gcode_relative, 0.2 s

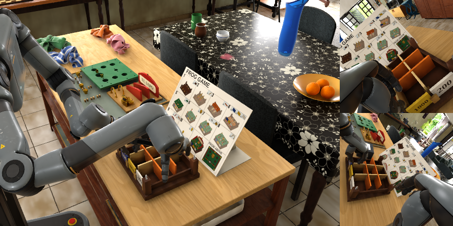R 536 -428 282, -1 1 -100, 56 83 0, 96, tips 17 -13 122, 29 106 123, 6 107 125, -18 107 121. L 458 -153 125, 5 2 -100, -98 -17 -5, 17, tips 17 -30 123, 25 -64 125, 6 -64 125, -13 -40 67. Base. Camera 327 -1125 983, 23 78 -58, 96 -29 -1

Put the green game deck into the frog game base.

T2 G91 G1 X6.0 Y43.6 Z6.0 A0.1 B0.3 C0.8 S16.5
